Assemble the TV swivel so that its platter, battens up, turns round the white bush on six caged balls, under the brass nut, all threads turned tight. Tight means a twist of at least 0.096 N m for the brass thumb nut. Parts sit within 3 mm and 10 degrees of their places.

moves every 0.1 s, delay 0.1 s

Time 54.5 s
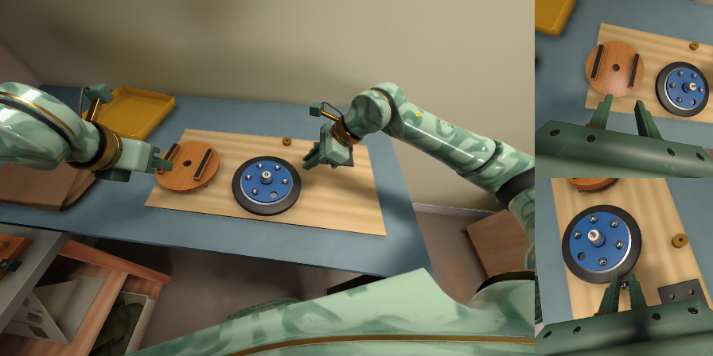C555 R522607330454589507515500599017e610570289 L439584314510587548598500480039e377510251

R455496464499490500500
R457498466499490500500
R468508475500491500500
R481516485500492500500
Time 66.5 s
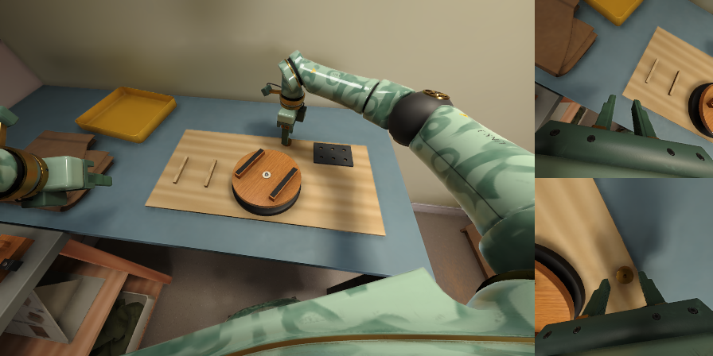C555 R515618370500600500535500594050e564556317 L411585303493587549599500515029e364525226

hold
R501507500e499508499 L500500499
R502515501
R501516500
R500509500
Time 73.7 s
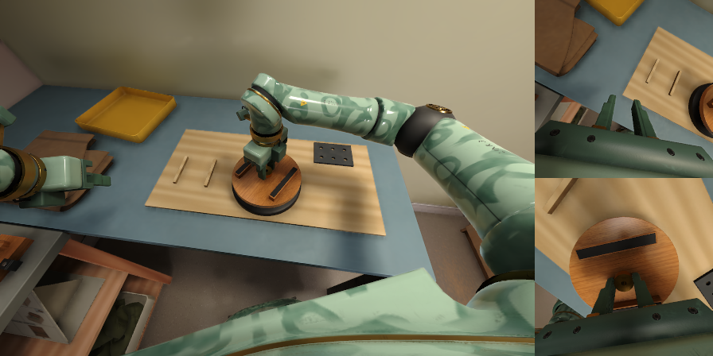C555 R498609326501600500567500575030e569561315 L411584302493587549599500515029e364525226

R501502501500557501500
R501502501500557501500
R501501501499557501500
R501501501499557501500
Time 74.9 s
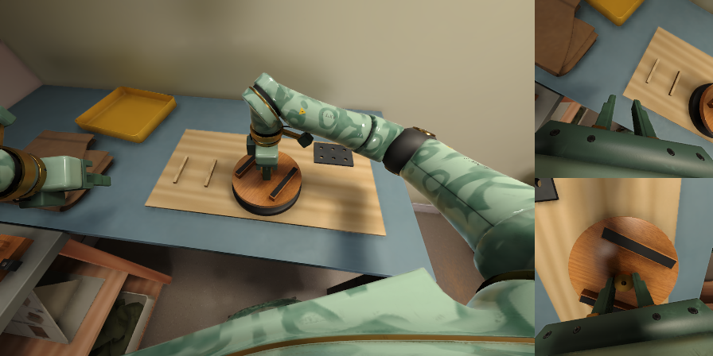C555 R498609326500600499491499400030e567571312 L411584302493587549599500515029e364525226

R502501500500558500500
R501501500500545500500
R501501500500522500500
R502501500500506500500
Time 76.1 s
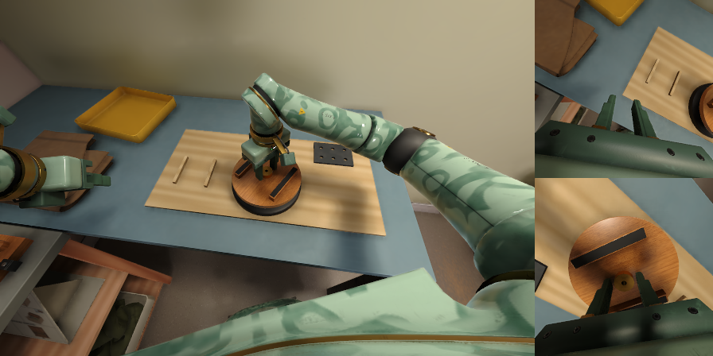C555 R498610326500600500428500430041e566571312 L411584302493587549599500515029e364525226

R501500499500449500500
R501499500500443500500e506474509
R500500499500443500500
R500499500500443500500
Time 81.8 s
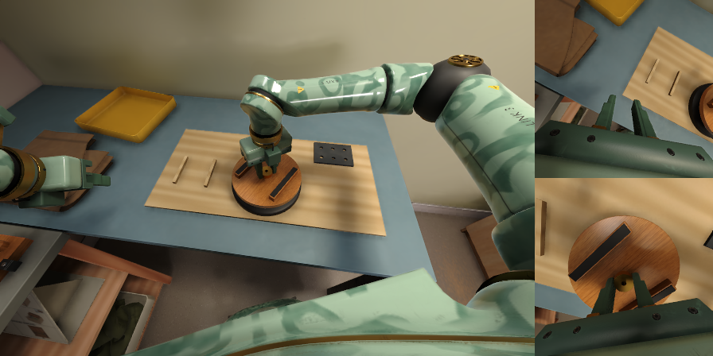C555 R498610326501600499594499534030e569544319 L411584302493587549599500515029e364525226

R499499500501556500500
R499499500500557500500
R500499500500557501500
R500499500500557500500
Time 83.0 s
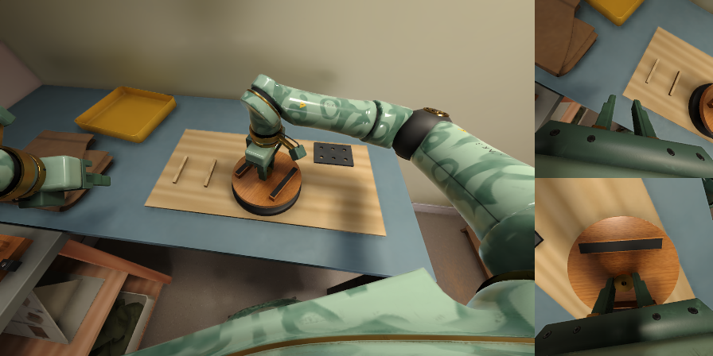C555 R498610326501600499445500416030e568564314 L411584302493587549599500515029e364525226

hold
hold
hold
R500499500500499500511
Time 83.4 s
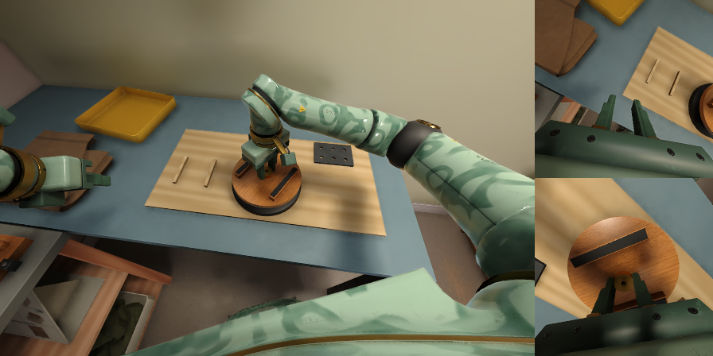C555 R498610326501600499429500430030e567568313 L411584302493587549599500515029e364525226

hold
hold
hold
R500500499500487500500
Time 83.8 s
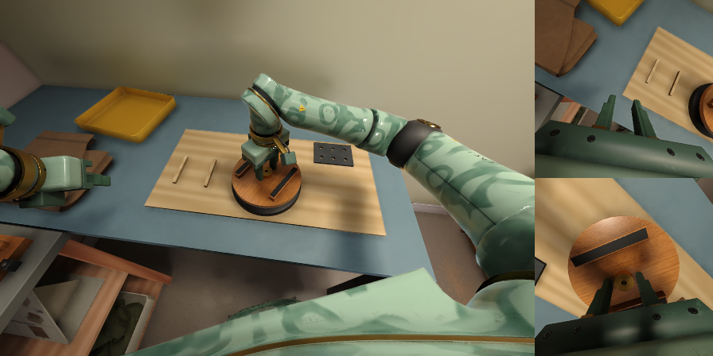C555 R498610326501600499429500429041e567568313 L411584302493587549599500515029e364525226

R500500499500465500500
R501499499500449500500
R500499499500443500500
R500499499500443500500e504477507
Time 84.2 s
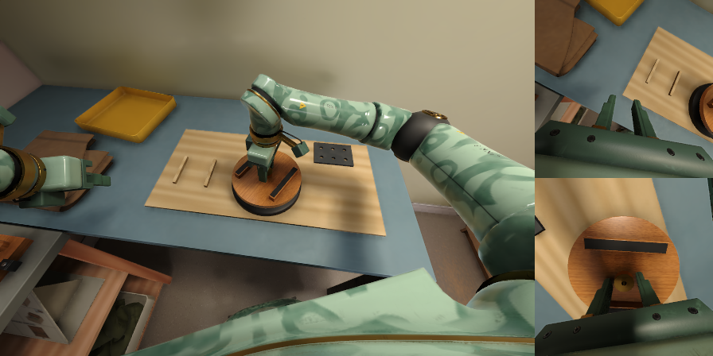C555 R498610326501600499476500403041e568564314 L411584302493587549599500515029e364525226

R500500500500443500500
R500499500500443500500
R500499500500443500500
R500499499500443500500
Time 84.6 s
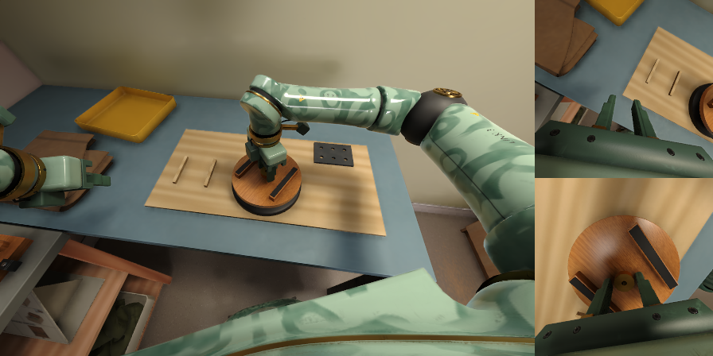C555 R498610326501600499556499417041e569555317 L411584302493587549599500515029e364525226

R500500499500443500500
R500500499500443500500
R500499500500443500500
R500499500500443500500
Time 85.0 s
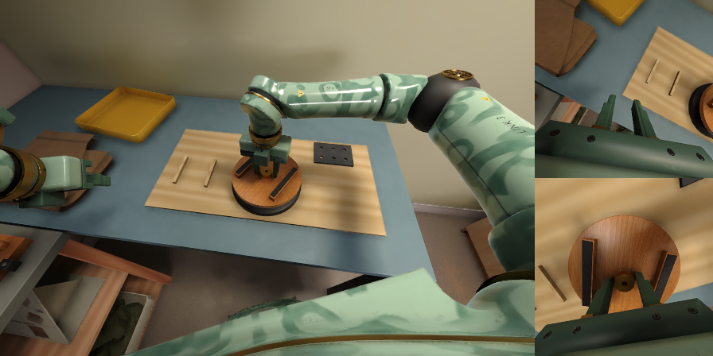C555 R498610326501600499599499486041e569549318 L411584302493587549599500515029e364525226

R500499500500443501500
R500499499500443501500
R501499499500443500500
R500500499500443500500
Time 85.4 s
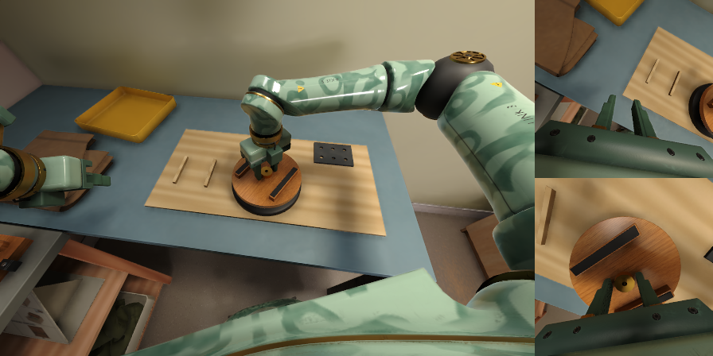C555 R498610326500600499577500564041e568543319 L411584302493587549599500515029e364525226

R500500500500442500500
R500499500500443500500
R500499499500443500500
R500499499500443500500
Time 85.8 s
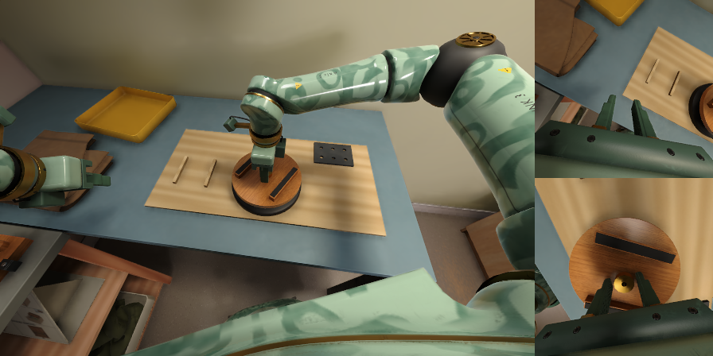C555 R498610326500600499504501600041e567537319 L411584302493587549599500515029e364525226

R500500500500443500500
R500500500500443500500
R500499499500443500500
R501499499500443500500
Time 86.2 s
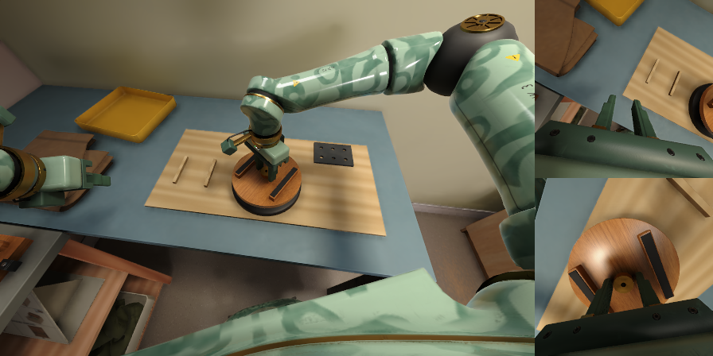C555 R498610326501600499428501570041e566532319 L411584302493587549599500515029e364525226

R501500499500443500500
R500499500500443500500
R500499500500444500500
R500499500500443500500
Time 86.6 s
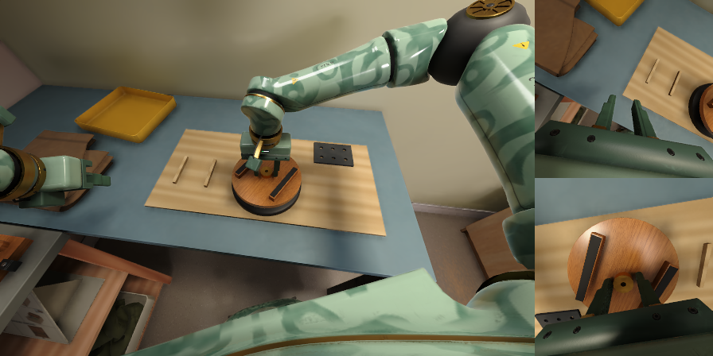C555 R498610326500600500400500494041e564528319 L411584302493587549599500515029e364525226

R500500499500443500500
R500500499500455500500
R500499500500478500500
hold
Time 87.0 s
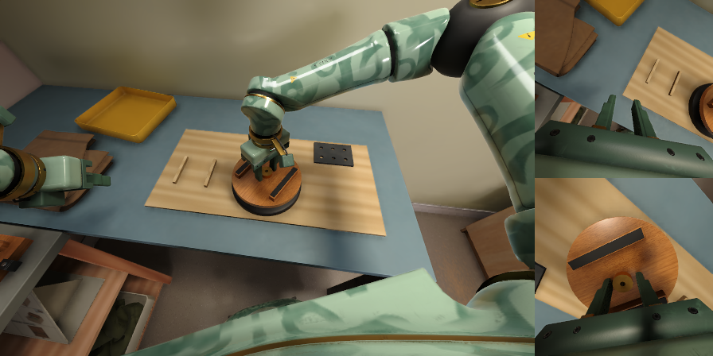C555 R498610326500600500428500431041e563525319 L411584302493587549599500515029e364525226

hold
hold
R500500499500500500486
hold
hold
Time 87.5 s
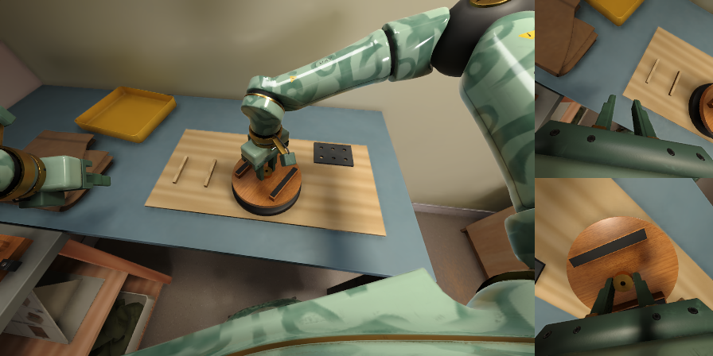C555 R498610326500600500429500430030e563525319 L411584302493587549599500515029e364525226

hold
R500500498500512500500
R500500498500535500500
R500500498500551500500
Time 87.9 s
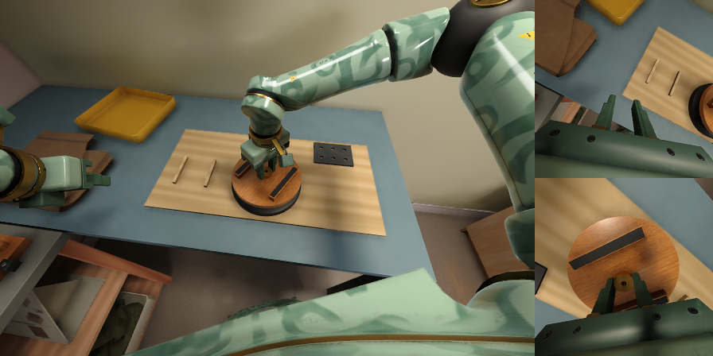C555 R498610326500600500421500439030e563525319 L411584302493587549599500515029e364525226

R500500498500556500500
R500500498500558500500
R499500498500558500500
R499500498500557500500
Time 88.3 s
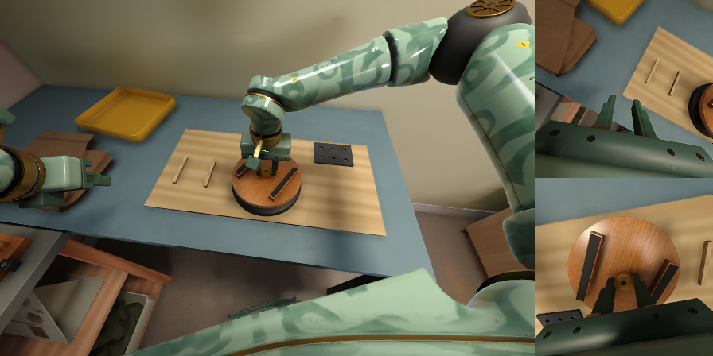C555 R498610326501600500401501516030e564528319 L411584302493587549599500515029e364525226

R499500498500557500500
R499500499500557500500
R499500499500558500500e504514500
R499500499500558500500
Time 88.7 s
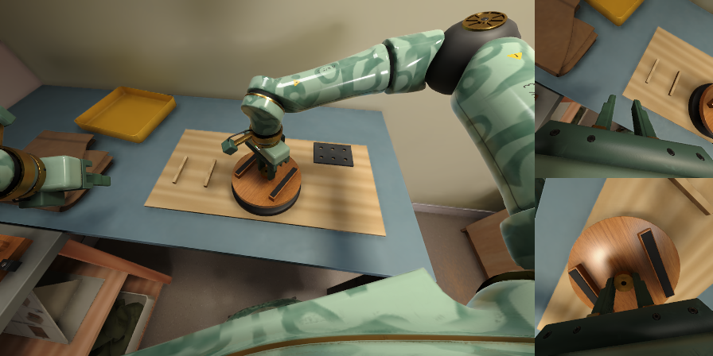C555 R498610326501600500445501583030e566532319 L411584302493587549599500515029e364525226

R499500499500558501500
R499500499500558501500
R499500499500557500500
R499499500500557500500
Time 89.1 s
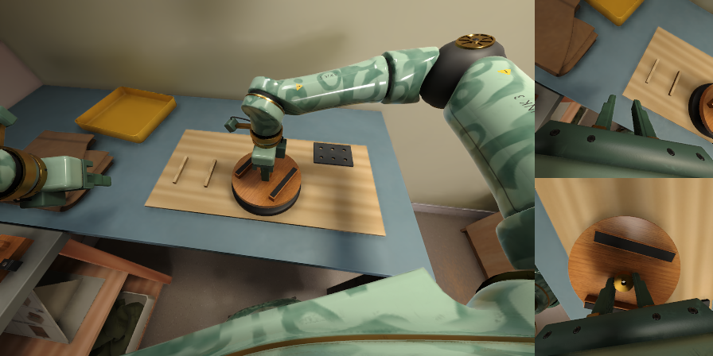C555 R498610326501600499525500597030e567538319 L411584302493587549599500515029e364525226

R499499500500558501500
R499499500500558501500
R499499500500557500500
R499499500500557500500
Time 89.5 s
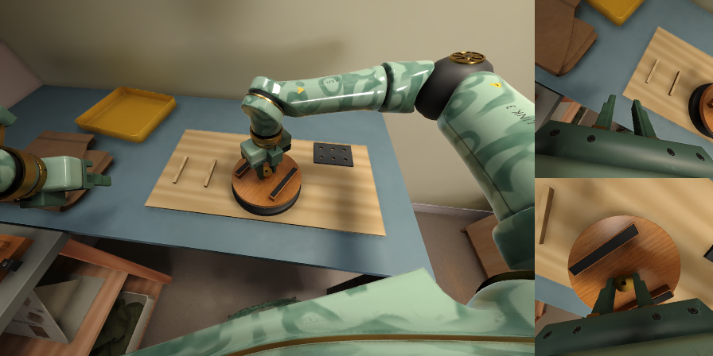C555 R498610326501600499589500546030e568543319 L411584302493587549599500515029e364525226

R499499501500557501500
R499499501500557500500
R500499501500557500500
R500499501500557501500
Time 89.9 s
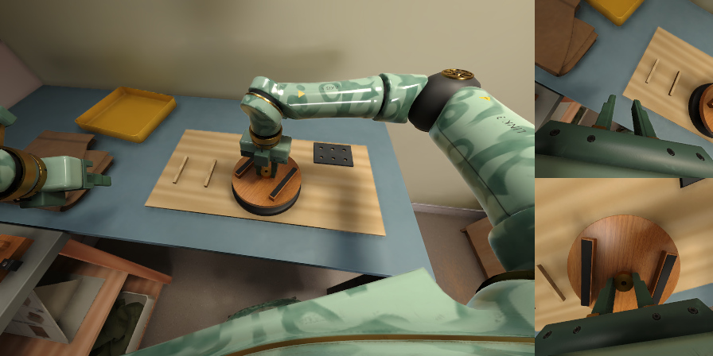C555 R498611326501600499594499466030e569548318 L411584302493587549599500515029e364525226

R500499501500557500500
R500499501500557500500
R500499501500557500500
R500499501500556500500
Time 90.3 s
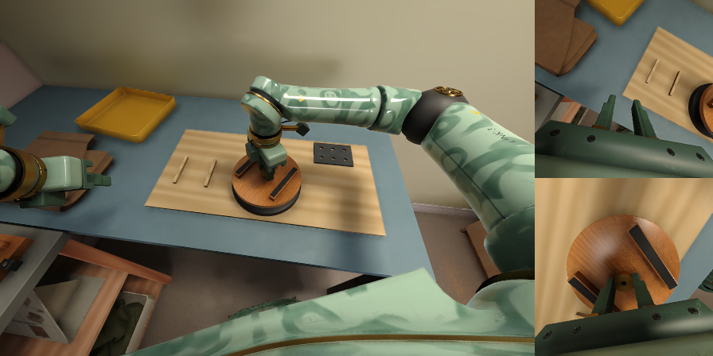C555 R498611326501600499538499408030e569555317 L411584302493587549599500515029e364525226

R501499500500557500500
R501499500500557500500
R501499500500556500500e497520494
R501499500500544500500
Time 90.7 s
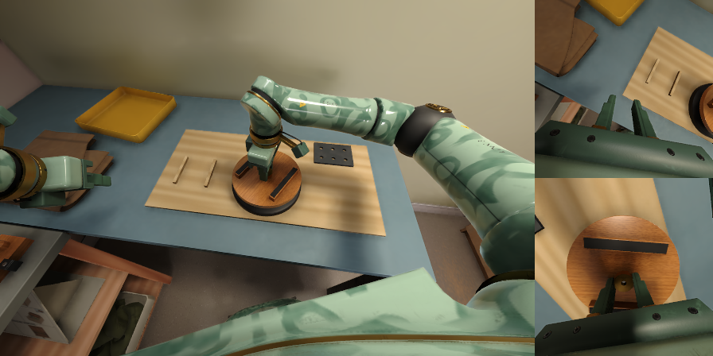C555 R498611326501600499458500409030e569561315 L411584302493587549599500515029e364525226

R501499500500523500500
hold
hold
R501499500500499500511
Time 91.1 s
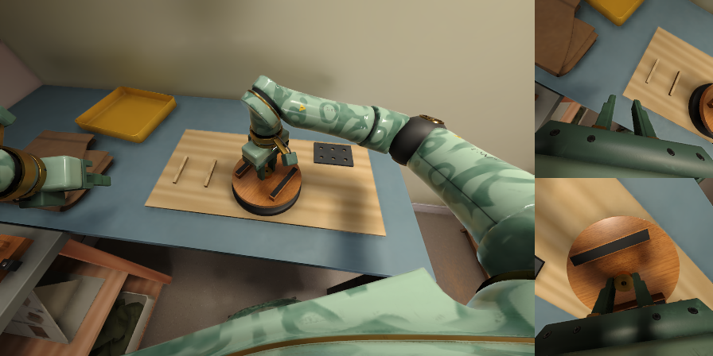C555 R498610326501600499432500427030e568566314 L411584302493587549599500515029e364525226

hold
hold
hold
R500500499500496500500
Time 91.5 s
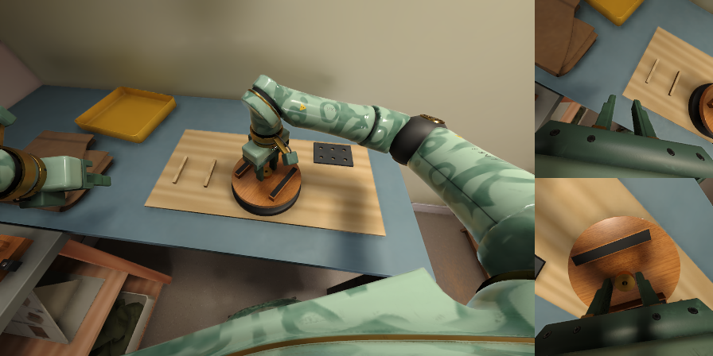C555 R498610326500600499432500427041e568566314 L411584302493587549599500515029e364525226

R500500499500476500500
R500500499500455500500e502491503
R500499500500445500500
R500499500501443500500
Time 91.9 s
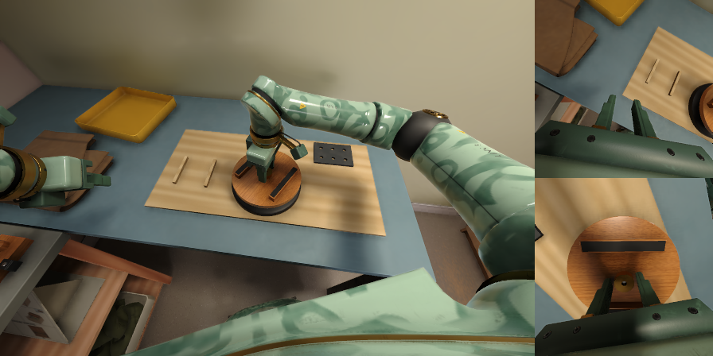C555 R498611326500600499470499405041e568564314 L411584302493587549599500515029e364525226

R500499500501443500500
R500500499500443500500
R500500499500443500500
R500499499500443500500
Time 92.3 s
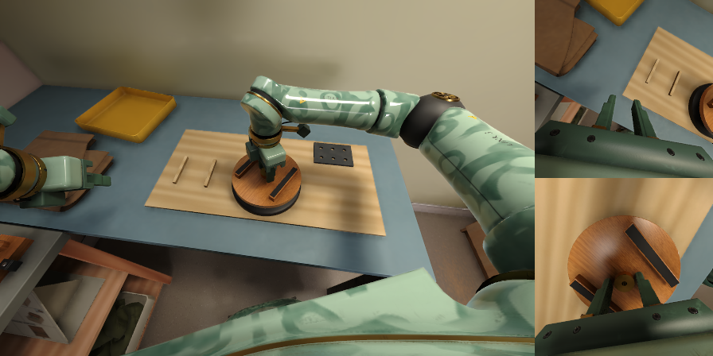C555 R498611326500600500550499414041e569557316 L411584302493587549599500515029e364525226

R500499499500443500500
R500499500500443500500
R500499500500443500500
R500499500500443500500
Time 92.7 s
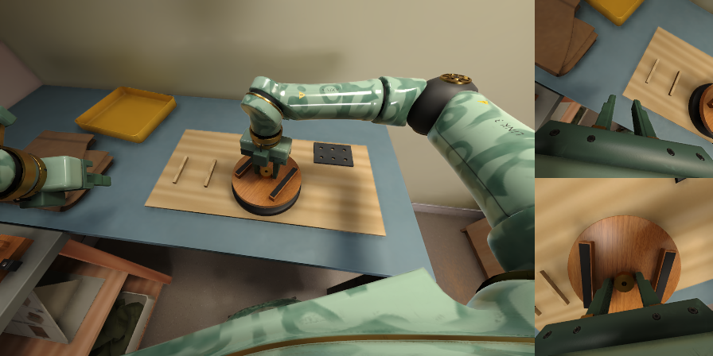C555 R498610326500600499598499479041e569550318 L411584302493587549599500515029e364525226

R500500499500443500500
R500500499500443500500
R500499499500443500500
R500499500500443500500
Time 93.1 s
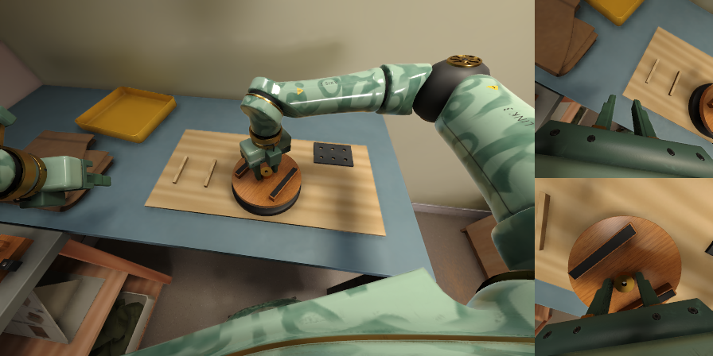C555 R498611326501600499581500559041e568544319 L411584302493587549599500515029e364525226

R500499500500443500500
R500499499500443500500
R500499499500443500500
R500500500500443500500
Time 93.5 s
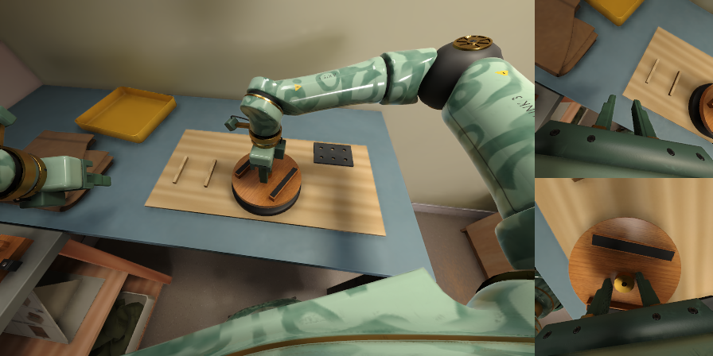C555 R498610326501600499510500599041e567538319 L411584302493587549599500515029e364525226

R501500500500443500500
R500499500500443500500
R500499499500444500500
R500500499500443500500
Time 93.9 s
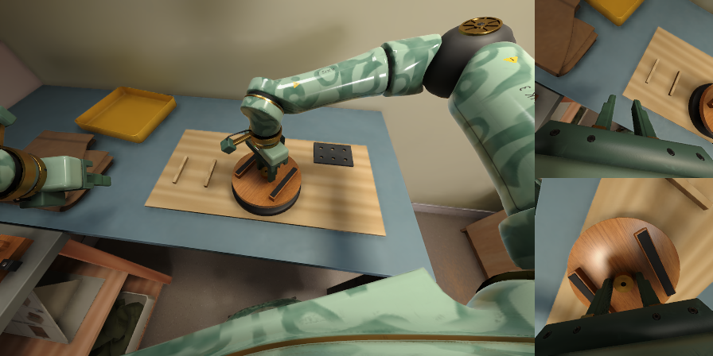C555 R498610326501600500434501575041e566533319 L411584302493587549599500515029e364525226

R500499499500443500500
R500499499500443500500
R501499500500443500500
R500500500500442500500
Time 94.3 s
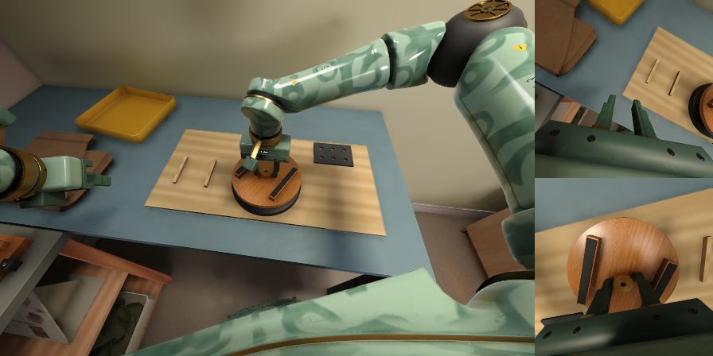C555 R498610326500600500400500501041e565529319 L411584302493587549599500515029e364525226

R500500499500443499500e497496500
R500500499500447499500
R501500499500466500500
R500499500500487500500
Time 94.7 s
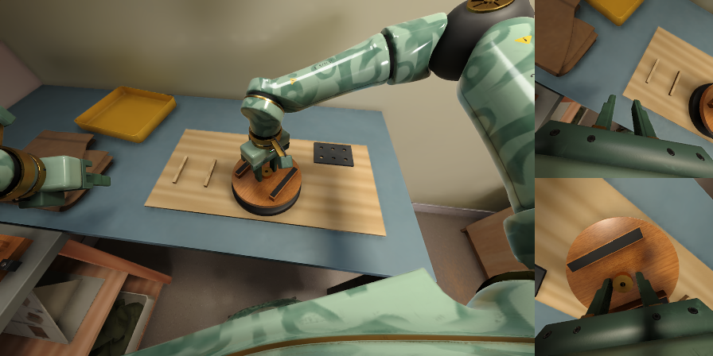C555 R498610326501600500428500430041e563526319 L411584302493587549599500515029e364525226

hold
R500499500
R500499500500501500486
hold
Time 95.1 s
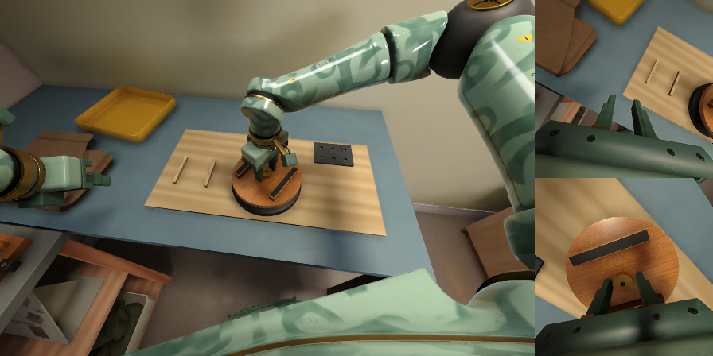C555 R498610326501600500432500427038e563526319 L411584302493587549599500515029e364525226

hold
hold
R500499499500503500500
R500499499500522500500
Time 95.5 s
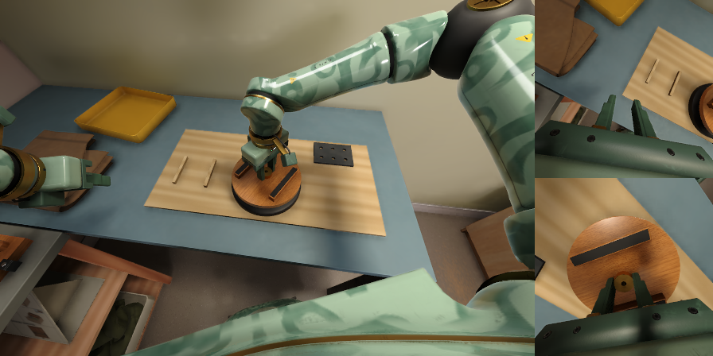C555 R498610326501600500431500428030e563526319 L411584302493587549599500515029e364525226

R500499499500543501500
R500499499500553501500
R500499499500553500500
R499499499500541500500
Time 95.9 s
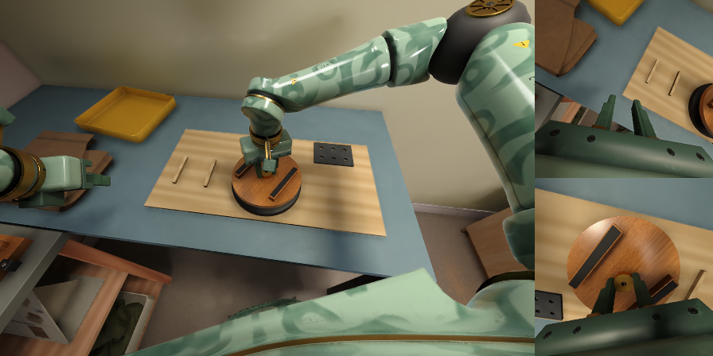C555 R498610326501600500402501480030e564528319 L411584302493587549599500515029e364525226

R499499499500527501500
R500499499500499500500
hold
hold
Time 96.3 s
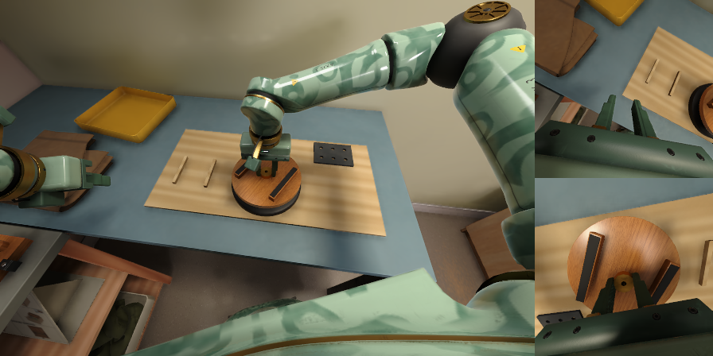C555 R498610326501600500400501502030e565529319 L411584302493587549599500515029e364525226

hold
hold
R500499499500507500500
R500499499500515500500
R500499499500519500500
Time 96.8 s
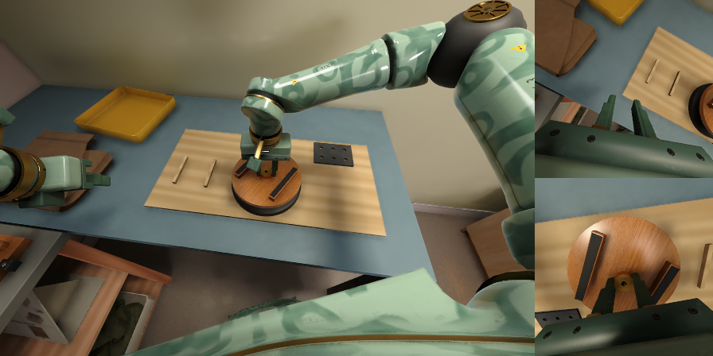C555 R498610326501600500400501505030e565529319 L411584302493587549599500515029e364525226

R500499499500518500500
R500499499500511500500
hold
R500499499500501500500
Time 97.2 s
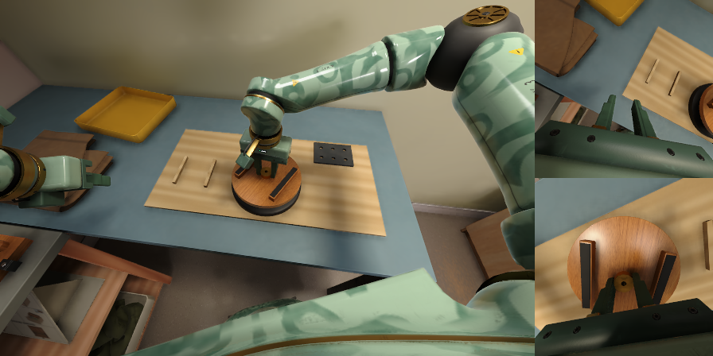C555 R498610326501600500404501528030e565530319 L411584302493587549599500515029e364525226

hold
hold
R500499499500506500500
R500499499500512500500
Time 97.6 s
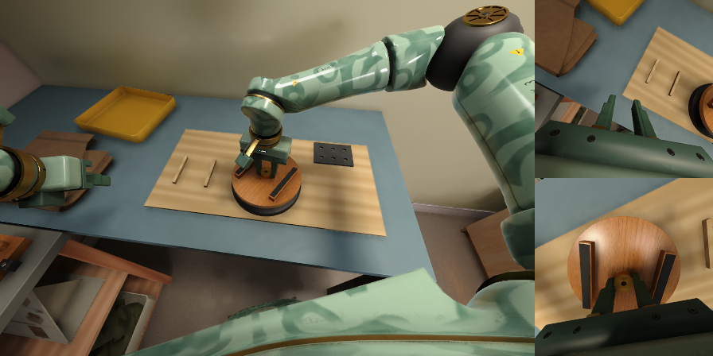C555 R498610326501600500404501529030e565530319 L411584302493587549599500515029e364525226

R500499499500510500500
hold
hold
R500499499500508500500
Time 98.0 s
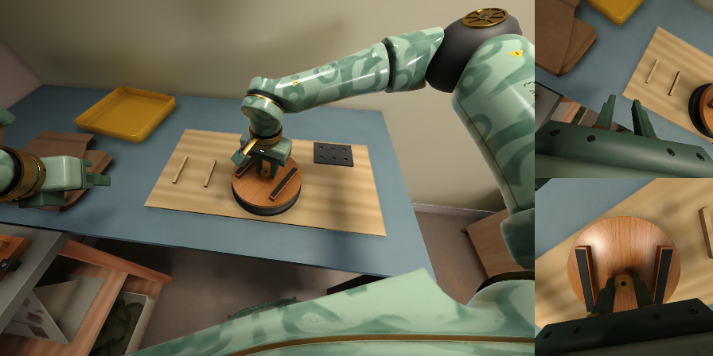C555 R498610326501600500408501540030e565531319 L411584302493587549599500515029e364525226

R500499500500514500500
R500499500500511500500
hold
hold
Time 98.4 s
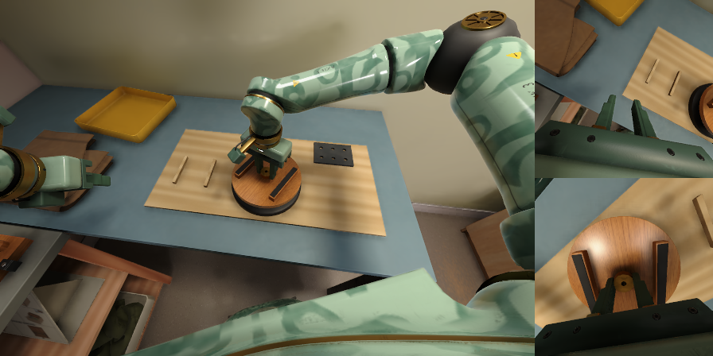C555 R498610326501600499415501552030e565532319 L411584302493587549599500515029e364525226

R500499500500511500500
R500499500501520500500
R500499500501516500500
hold
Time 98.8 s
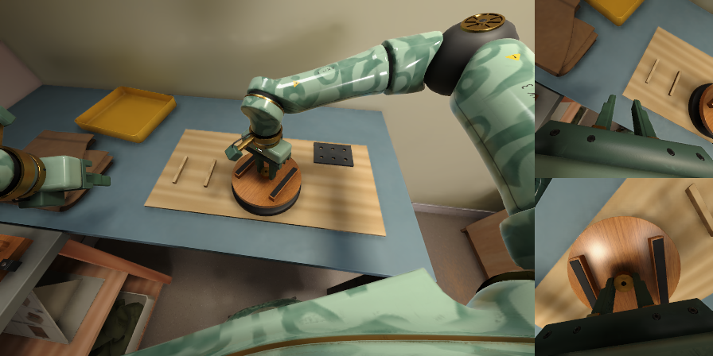C555 R498610326501600500423501564030e566532319 L411584302493587549599500515029e364525226

hold
hold
R500499500500511500500
R500499500500520500500
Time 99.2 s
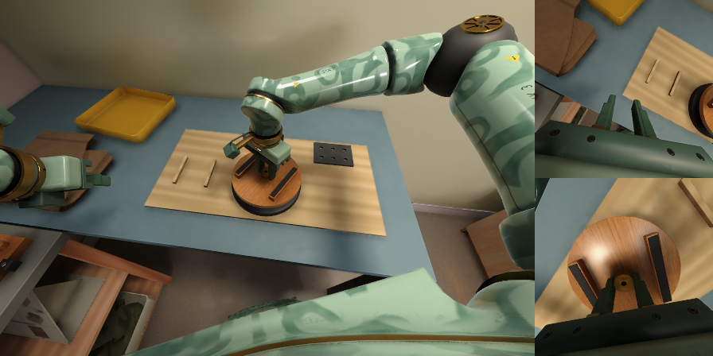C555 R498610326501600500427501568030e566533319 L411584302493587549599500515029e364525226

R500499500501516500500
hold
hold
hold
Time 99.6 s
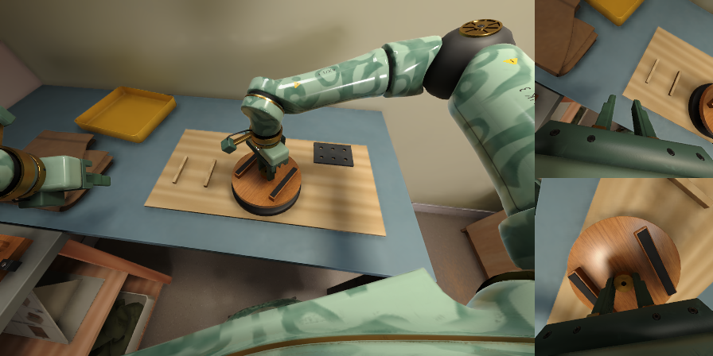C555 R498610326501600500442501582030e566534319 L411584302493587549599500515029e364525226

R500499500500507500500
R500499500500514500500
R500499500501511500500
hold
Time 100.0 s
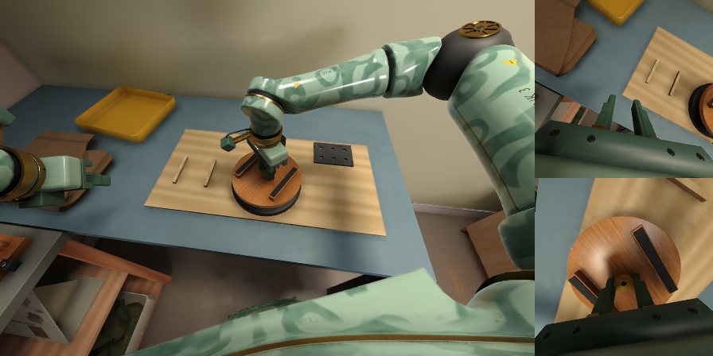C555 R498610326501600499451501587030e566534319 L411584302493587549599500515029e364525226

R500499500500501500500
hold
R500499500500504500500
R500499500500523500500
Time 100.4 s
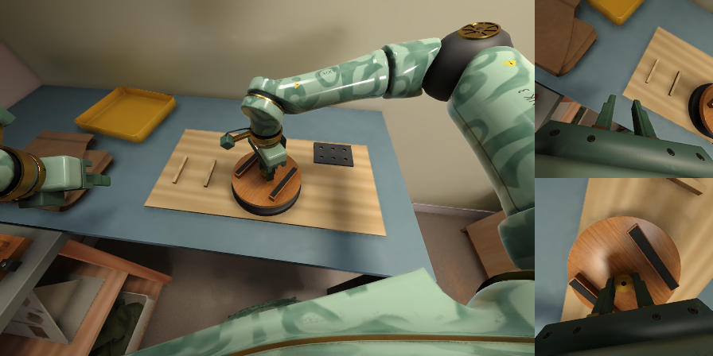C555 R498610326501600500454501589030e566534319 L411584302493587549599500515029e364525226

R500499500501543500500
R500499500501554500500
R500499500500557500500
R500499500501557500500
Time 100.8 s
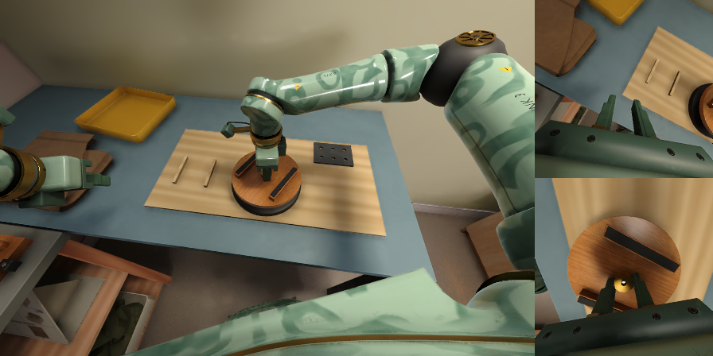C555 R498610326501600500505500600030e567537319 L411584302493587549599500515029e364525226

R500499500501556500500
R500499501501556500500
R500499501501556500500
R500499501501557500500
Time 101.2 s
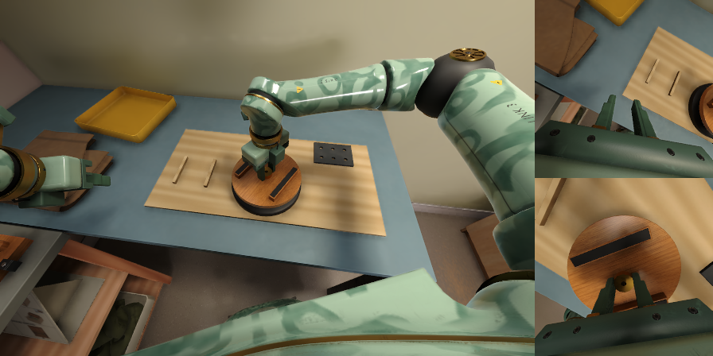C555 R498610326501600499576500564030e568542319 L411584302493587549599500515029e364525226

R500499501501557500500
R500499501501556500500
R500499501501556500500
R500499501501557500500
